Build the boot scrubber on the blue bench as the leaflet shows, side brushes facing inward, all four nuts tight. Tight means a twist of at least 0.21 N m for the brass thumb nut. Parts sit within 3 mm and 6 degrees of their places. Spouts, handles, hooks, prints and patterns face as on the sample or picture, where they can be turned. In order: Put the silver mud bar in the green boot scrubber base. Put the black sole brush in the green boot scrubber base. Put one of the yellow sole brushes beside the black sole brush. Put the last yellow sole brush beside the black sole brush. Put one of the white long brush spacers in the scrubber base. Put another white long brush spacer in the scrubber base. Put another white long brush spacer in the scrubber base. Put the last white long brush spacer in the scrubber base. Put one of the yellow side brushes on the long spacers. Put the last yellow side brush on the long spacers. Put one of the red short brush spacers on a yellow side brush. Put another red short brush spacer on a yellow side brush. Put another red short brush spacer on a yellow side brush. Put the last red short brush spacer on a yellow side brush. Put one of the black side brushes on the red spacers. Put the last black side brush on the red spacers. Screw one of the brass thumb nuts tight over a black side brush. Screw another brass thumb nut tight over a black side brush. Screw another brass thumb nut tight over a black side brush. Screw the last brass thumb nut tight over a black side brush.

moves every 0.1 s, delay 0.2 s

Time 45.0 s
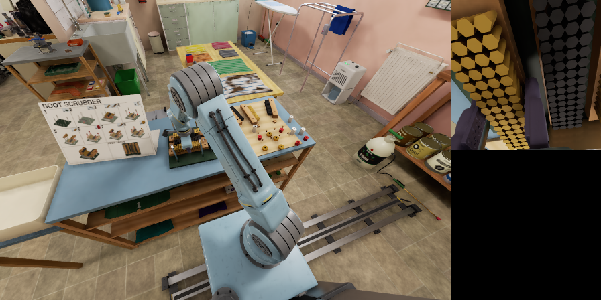C552 R453657384500600501475499597036e484550334 E481552

R501507500
R501507500
R500504500
hold
hold
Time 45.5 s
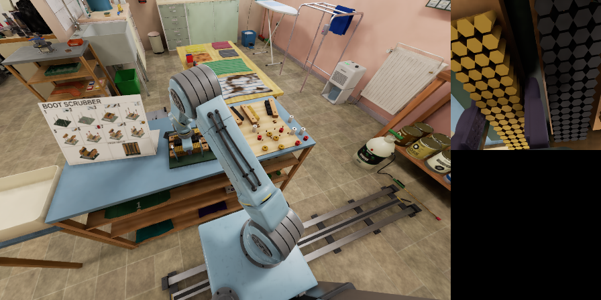C552 R453661384500600501474499597036e484552335 E481552

R500500500500500500510
R500500500500500500507
hold
hold
hold
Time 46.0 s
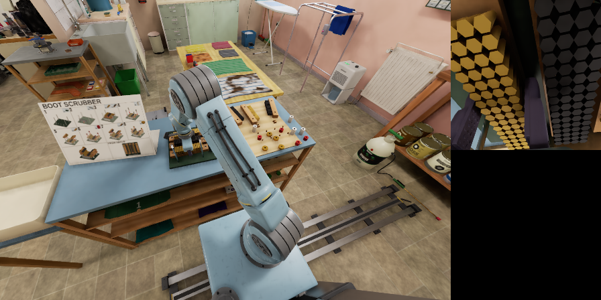C552 R453661384500600501474499597044e483552335 E481552

hold
R500487501
R499473501
R499459501
R501453501500500500490
R506449503500500501500e522478487
